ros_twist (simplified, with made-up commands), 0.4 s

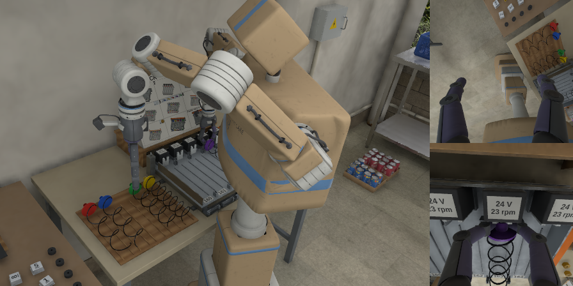R 11 -591 70, -4 7 -100, -87 -50 0, 17, tips 0 -16 145, 0 17 146. L 394 111 495, 0 0 -100, 0 -100 0, 126, tips 0 75 146, 0 -74 147. Base. Camera 438 920 1105, -24 -80 -55, -97 23 9

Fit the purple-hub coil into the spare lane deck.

right_twist: {linear: {x: 0.001, y: -0.001, z: 0.014}, angular: {x: 0.00, y: 0.00, z: 0.00}}
right_gripper: {position: 0.027}
right_thumb: {thumb_x: 0.000, thumb_y: -0.082, thumb_z: 0.034}
right_index: {index_x: 0.000, index_y: 0.113, index_z: 0.063}
left_twist: {linear: {x: 0.000, y: 0.000, z: 0.000}, angular: {x: 0.00, y: 0.00, z: 0.00}}
left_gripper: {position: 0.126}
left_thumb: {thumb_x: 0.000, thumb_y: 0.000, thumb_z: 0.000}
left_index: {index_x: 0.000, index_y: 0.000, index_z: 0.000}
cmd_vel: {linear: {x: 0.000, y: 0.000}, angular: {z: 0.000}}
